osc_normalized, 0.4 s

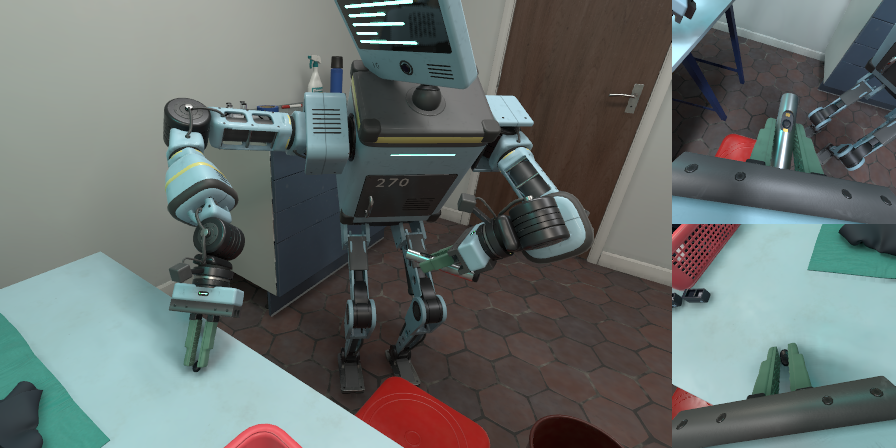R 586 -506 738, 66 -16 -74, -24 -97 0, 12. L 485 -73 843, -51 -57 -64, -74 67 0, 23. Camera 1066 -348 1222, -89 13 -44, 13 99 3

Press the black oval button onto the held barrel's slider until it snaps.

[-0.009, 0.011, 0.084, -0.001, 0.000, 0.014, 1.00, 0.000, 0.000, 0.000, 0.000, 0.000, 0.000, 1.00]
